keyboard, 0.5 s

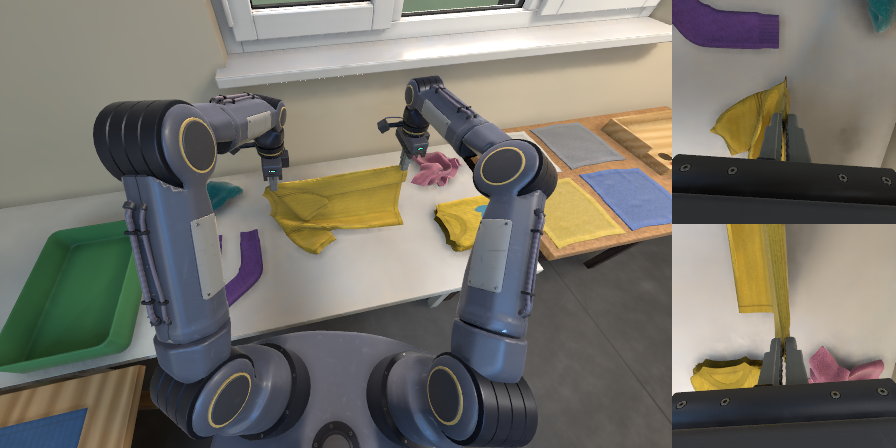R 208 542 596, 1 100 0, -21 0 98, 3. L -180 544 514, -12 99 -2, -21 -1 98, 4. Base. Head 3 55. Camera 728, 0 82 57, 100 0 0

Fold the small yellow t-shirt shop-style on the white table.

R> a2 w1 e4 x3 L> a6 f1 w28 e4
